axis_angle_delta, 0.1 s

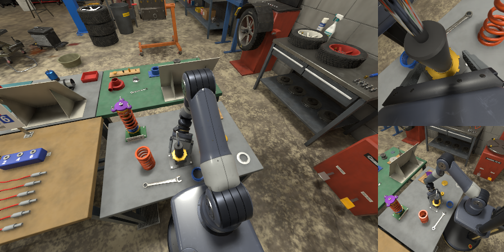R 386 85 82, -65 36 -67, 49 87 0, 104. Base. Head -16 52. Camera 14 133 802, 60 -17 -79, -27 -96 0

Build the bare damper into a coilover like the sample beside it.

position: 0.0 0.2 0.0; rotation: 0.00 0.00 1.00 18.7
base: 0.0 0.0 0.0
